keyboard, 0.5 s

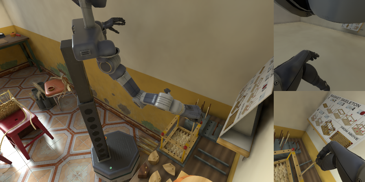R 265 629 547, 29 95 7, 95 -30 3, 0, tips 16 43 122, 16 60 126, 5 50 122, -10 40 66, -21 39 60. L -149 379 1331, 85 45 27, -52 73 44, 96, tips 15 12 123, 21 -106 124, 4 -106 125, -13 -107 122, -28 -104 102. Base. Camera 980, -3 62 79, 100 5 0

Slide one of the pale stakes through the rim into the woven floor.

R> f10
